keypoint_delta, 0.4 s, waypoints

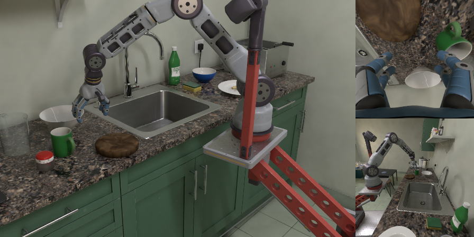R -342 584 1372, -18 96 21, -78 -1 -62, 94, tips 18 -55 147, 18 55 147, -18 54 147, -18 -54 147. Camera 900, 0 40 92, 100 -1 0

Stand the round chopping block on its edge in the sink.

R542527532486499511498499484t500500500i500500500m500500500r500500500
